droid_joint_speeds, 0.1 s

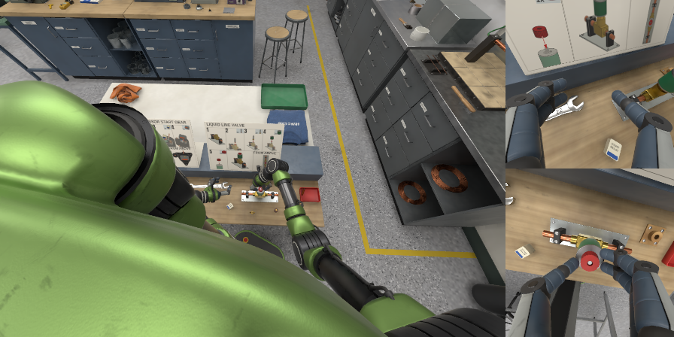R joints -41 16 68 39 -87 84, 395 147 930, 2 0 -100, 70 -71 1, 30, tips 0 -24 145, 12 23 146, -12 23 146. L joints 74 -23 93 54 -105 -7, 319 345 931, 82 1 -58, 2 -100 0, 65, tips 0 42 145, 12 -41 147, -12 -40 146. Torso joints 832. Base. Head 29 63. Camera 88 31 1818, 40 22 -89, 48 -88 0

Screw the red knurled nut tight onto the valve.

[-0.15, 0.39, -0.59, -0.68, -0.87, -1.76, 0.83, 0.000, 0.026, -0.001, 0.000, -0.023, 0.000, 0.000, -0.027, -0.001, 0.00, 0.00, 0.00, 0.00, 0.00, 0.00, 0.48, 0.000, 0.000, 0.000, 0.000, 0.000, 0.000, 0.000, 0.000, 0.000, 0.000, 0.000, 0.000, 0.00, 0.00, 0.00]
